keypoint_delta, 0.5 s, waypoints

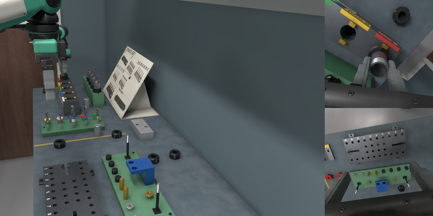R -266 233 672, 0 100 0, -40 0 92, 110. L -533 439 1576, 0 100 0, -73 0 68, 31. Base. Camera 568, 2 38 93, 100 -6 0

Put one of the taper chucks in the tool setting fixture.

R500500499499501500499501500 L498502499523500477477500519 B500500500
